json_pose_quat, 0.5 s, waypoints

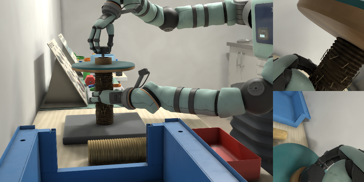R 630 -46 1066, 1 0 -100, 75 66 1, 38, tips 12 13 104, 18 64 105, 3 64 105. L 630 -41 916, 14 -97 -20, -99 -15 0, 49, tips 13 -8 105, 18 -70 105, 4 -70 105. Base. Camera 707 1099 1152, -15 -97 -19, -99 16 -1
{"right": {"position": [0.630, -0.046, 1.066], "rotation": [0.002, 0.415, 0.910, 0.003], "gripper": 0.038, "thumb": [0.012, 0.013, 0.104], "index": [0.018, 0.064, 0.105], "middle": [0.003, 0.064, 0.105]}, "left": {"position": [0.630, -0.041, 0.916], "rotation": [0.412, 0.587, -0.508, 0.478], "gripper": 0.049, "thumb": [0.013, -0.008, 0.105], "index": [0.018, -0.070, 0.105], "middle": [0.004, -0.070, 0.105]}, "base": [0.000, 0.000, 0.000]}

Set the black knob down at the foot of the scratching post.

{"right": {"position": [0.587, -0.087, 1.082], "rotation": [-0.002, 0.467, 0.884, 0.002], "gripper": 0.023, "thumb": [0.014, 0.044, 0.095], "index": [0.017, 0.044, 0.100], "middle": [0.004, 0.053, 0.102]}, "left": {"position": [0.629, -0.041, 0.916], "gripper": 0.034, "thumb": [0.016, -0.040, 0.098], "index": [0.017, -0.048, 0.101], "middle": [0.004, -0.058, 0.103]}}
